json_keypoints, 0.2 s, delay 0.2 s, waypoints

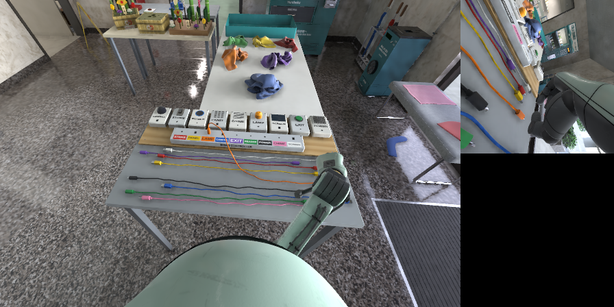R 542 -324 61, 18 -54 -82, 98 3 20, 9, tips 22 36 129, 23 77 130, 8 53 89, -14 48 80. Base. Camera 106 8 678, 63 7 -77, 11 -99 0
{"arm": {"points": [519.7, -259.4, 159.7, 527.5, -324.9, 58.4, 556.1, -324.0, 64.2], "thumb": [21.8, 36.3, 128.7], "index": [23.5, 76.5, 130.3], "middle": [8.3, 52.5, 89.5], "ring": [-13.7, 48.3, 79.6]}, "base": [0.0, 0.0, 0.000]}

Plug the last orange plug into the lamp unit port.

{"arm": {"points": [518.9, -267.8, 139.3, 526.7, -333.4, 38.0, 555.7, -332.6, 44.0], "thumb": [21.3, 36.0, 128.6], "index": [23.0, 76.9, 130.1], "middle": [8.3, 52.6, 89.7], "ring": [-13.0, 48.3, 79.4]}, "base": [0.0, 0.0, -0.001]}
